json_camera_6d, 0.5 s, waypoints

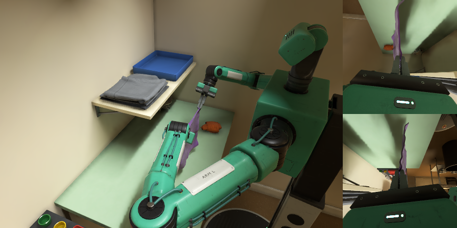R 155 -42 1222, -39 92 -3, 91 37 -19, 3. L 53 101 1020, 13 18 97, -91 -36 19, 3. Base. Camera 953, 2 -83 -56
{"right": {"position": [0.155, -0.042, 1.222], "rotation": [0.167, 0.104, 0.980, 0.906, 0.375, -0.194], "gripper": 0.003}, "left": {"position": [0.053, 0.101, 1.020], "rotation": [-0.388, 0.915, -0.113, -0.912, -0.363, 0.192], "gripper": 0.003}, "base": [0.000, 0.000, 0.000]}

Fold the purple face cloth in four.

{"right": {"position": [0.160, -0.067, 1.206], "rotation": [0.192, 0.113, 0.975, 0.914, 0.341, -0.219], "gripper": 0.001}, "left": {"position": [0.062, 0.079, 0.996], "rotation": [-0.368, 0.922, -0.121, -0.916, -0.336, 0.220], "gripper": 0.000}, "base": [0.000, -0.001, 0.000]}
